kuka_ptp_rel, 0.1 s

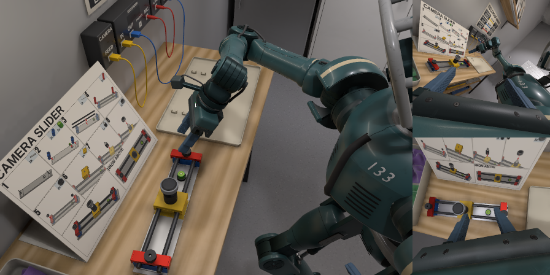R joints 89 53 -69 126 -107 99 72, 447 -200 186, 49 -3 -87, -6 -100 0, 56. L joints 9 51 35 126 -44 81 -6, 308 243 307, 19 -97 -13, -88 -22 42, 110. Torso joints 295. Base. Camera 482 395 792, -11 -69 -71, -99 15 0

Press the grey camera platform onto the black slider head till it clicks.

R: PTP_REL {A1 -0.63, A2 4.48, A3 1.24, A4 2.17, A5 1.34, A6 -0.97, A7 -1.89}
